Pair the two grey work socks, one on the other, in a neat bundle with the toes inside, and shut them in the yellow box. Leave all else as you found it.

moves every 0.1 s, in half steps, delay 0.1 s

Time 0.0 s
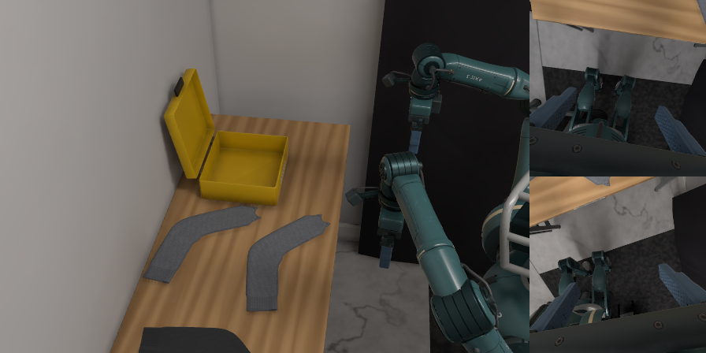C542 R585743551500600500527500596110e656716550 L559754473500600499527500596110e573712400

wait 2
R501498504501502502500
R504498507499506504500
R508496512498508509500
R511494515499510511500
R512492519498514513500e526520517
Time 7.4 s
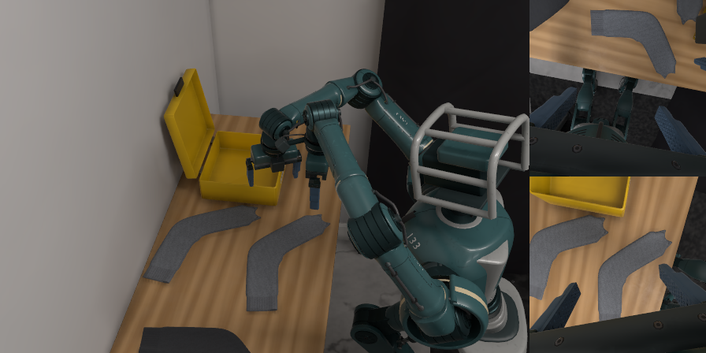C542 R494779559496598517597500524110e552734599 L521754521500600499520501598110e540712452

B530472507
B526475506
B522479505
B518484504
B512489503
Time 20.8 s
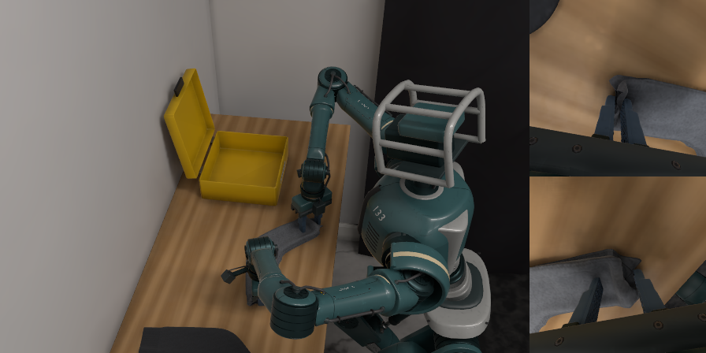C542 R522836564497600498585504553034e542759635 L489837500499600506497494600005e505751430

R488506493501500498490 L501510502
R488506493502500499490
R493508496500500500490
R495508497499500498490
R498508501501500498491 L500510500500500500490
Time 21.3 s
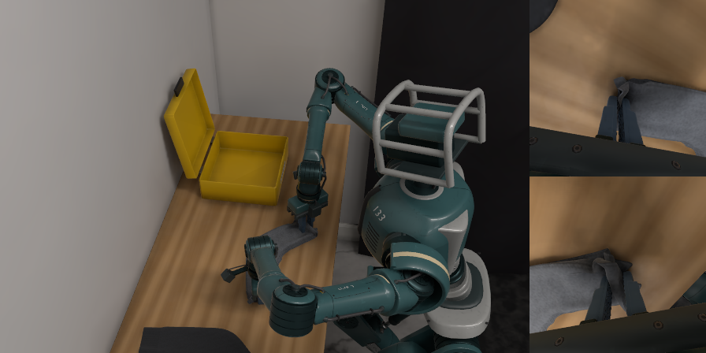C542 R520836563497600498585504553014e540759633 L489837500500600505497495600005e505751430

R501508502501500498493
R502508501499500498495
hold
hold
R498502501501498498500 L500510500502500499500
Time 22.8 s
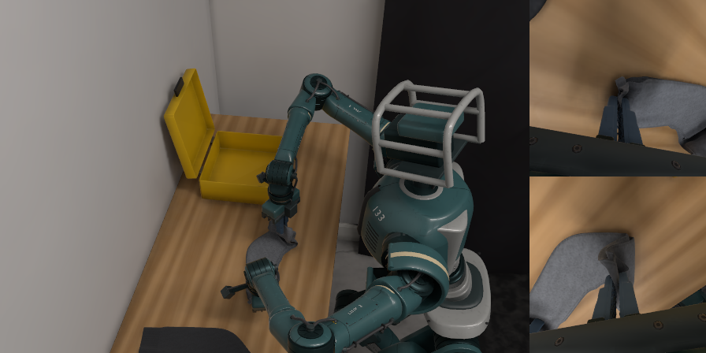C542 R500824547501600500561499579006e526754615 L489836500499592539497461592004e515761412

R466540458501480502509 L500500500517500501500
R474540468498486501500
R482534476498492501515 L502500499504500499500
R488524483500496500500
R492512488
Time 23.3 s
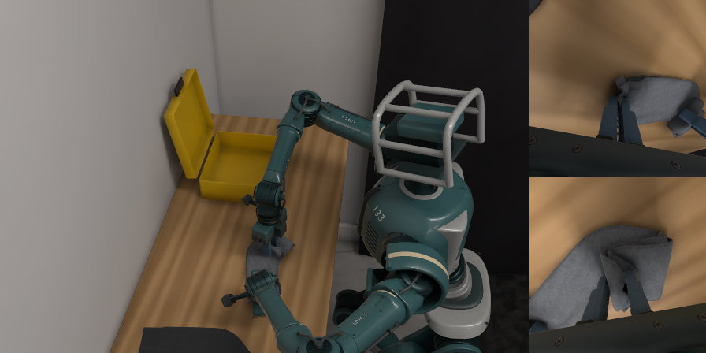C542 R494833539501600500552499586026e520760606 L489836500499588547497453588004e518764408

R493494490
R493476492498500501509
R499458498 L499498502498502501500
R507442510500506500510 L500492506496502501500
R522438531501512502500 L500480515490504501500
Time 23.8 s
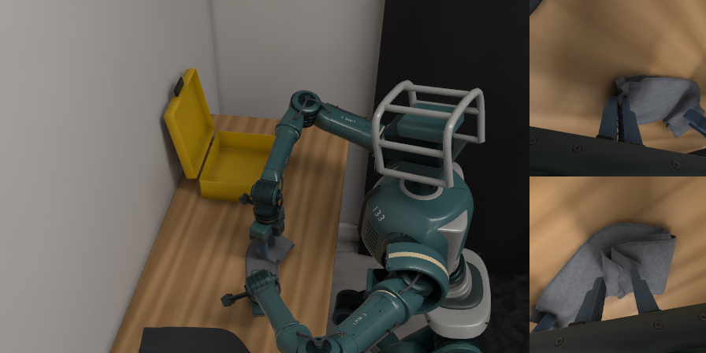C542 R493825538501600500553500585043e521757606 L489835501499589546498454589004e517763409

R540444555500518500511 L503470522484508501500
R550454575500524500500e553466572 L500462529481512499500e470454551
R555458584502526499511 L500458534479512500500
R557460583502528499500 L499456538478514503500
R554462582499532498510 L500456548478518503500
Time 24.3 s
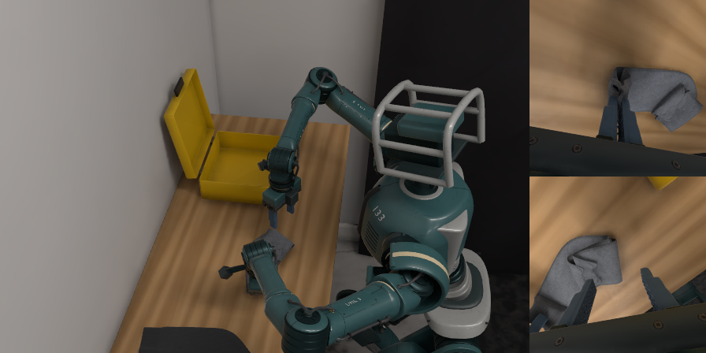C542 R506812557500600500570500572064e536749625 L489825508502596529508471595004e509752423

R549464579499534498500 L499458559480522502500
R547466578502538499509 L499460567480524502500
R542470571502540499500e574498551 L502470568480524504500
R538476564500538500509e572500543 L508482569483524505500
R533482555500538500500 L516496568485524505500
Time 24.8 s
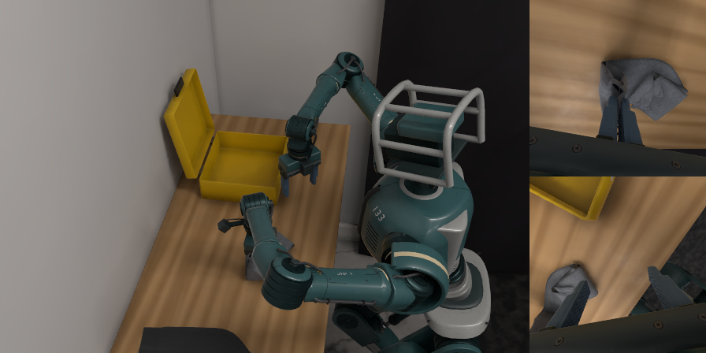C542 R518804576500600500590500544090e556749641 L490816525504599510529489595004e502744448

R529486548502538499510 L523508568487524506500e492490590
R524490543501538498500 L523520562491522505500e494498583
R521492535499538498511 L523528556493520504500e495506573
R516494526500540500500 L521536548494516502500e494514562
R512498519502538499500 L516546539496512501510
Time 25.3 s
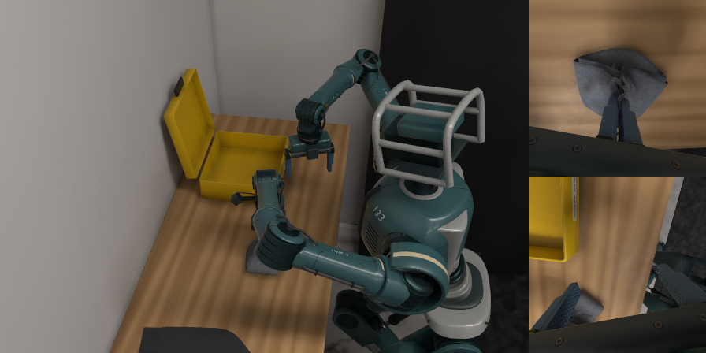C542 R524801587501600500600499510110e568752647 L496822541501600500547499588004e500744469

R508498514502536499500 L513548529500508500509
R505500509500534500500 L511542524501506502517
R504500505501530502500 L510528520501504502500
R501500502501526502500 L509514516
R500500500500522500500 L508506514
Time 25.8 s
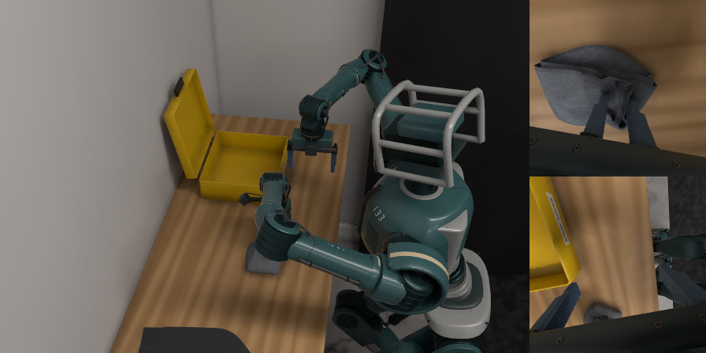C542 R526801589500600500598500480110e571753648 L499831547500600500551500586026e499749477

R500500500500520500500 L510502520
R500500500500518500500 L515498529
R500500500500518500500 L522496537
R500500500500518500500 L524484537
R500500500500518500500 L519468530
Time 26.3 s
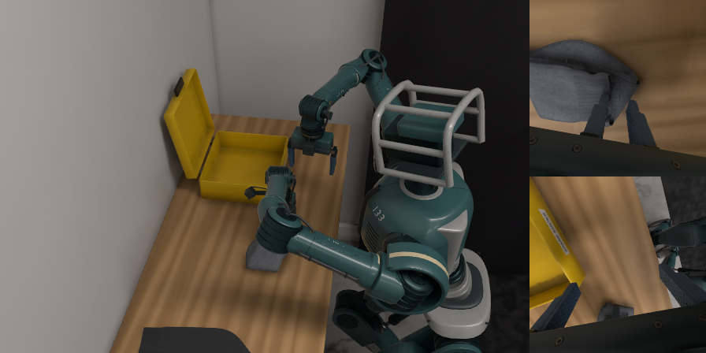C542 R526801589501600500593499463110e571753648 L503830555500600500551500586026e500750484

R498500499500516500500 L508450512e513472502
R496500495500514500500e496488493 L495436491
R494500487500510500500 L480434462
R490500480500508500500 L466444435
R487500477500506500500 L457452419
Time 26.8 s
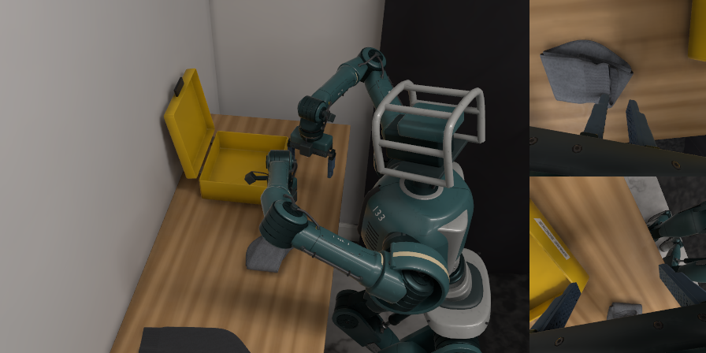C542 R524801587501600500588499452110e569750646 L501815550500600500551500586026e502742476

R484500476500504500500 L454456411
R483502472501504502500 L454460410e506486410
R479506467 L452464410e510490415
R469510453500502500500 L452468412e510498422
R456518436 L453476414e511504428
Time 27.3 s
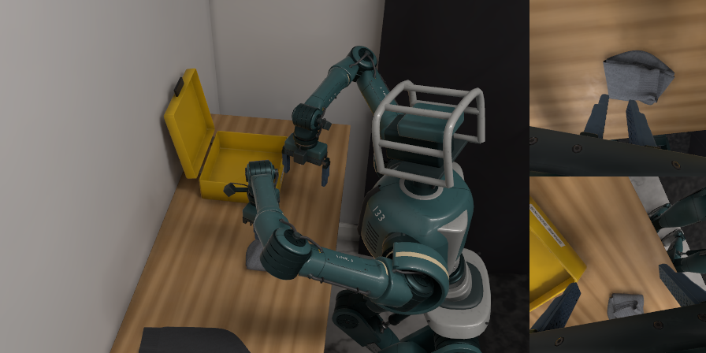C542 R518802578501600500586500449110e559745640 L488804526500600500551500586026e503740452

R447524422 L452482418e512506436
R443528415 L453484420499500498513e513508440
R442530411 L453486420
R440534412 L453488422500500500524
R444540419e432506420 L456492425
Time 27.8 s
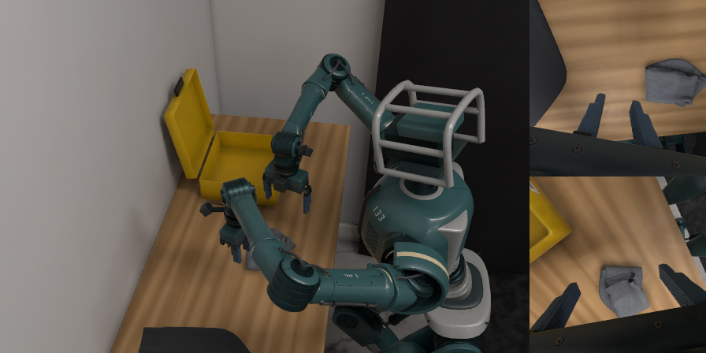C542 R503810555502600501586499449110e536742621 L475800505501600501551499586044e507743436

R453548428 L461494432498500501500
R465546446 L470496449
R476538463 L479498467
R488522481 L490500482
R496510495
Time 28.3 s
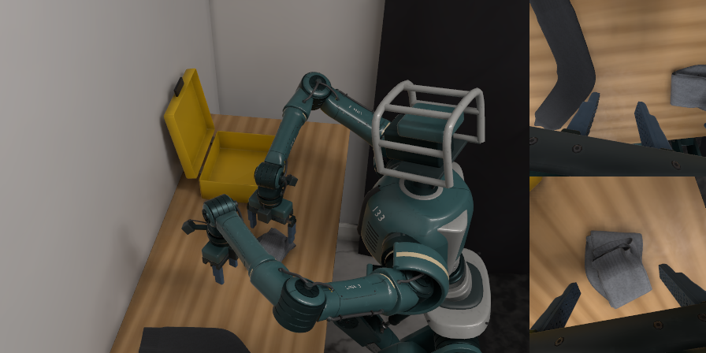C542 R495820542502600500586499449110e526746608 L468799493501600500552500586050e509745429

hold
hold
R500502500
R499510496501500502500
R500524494
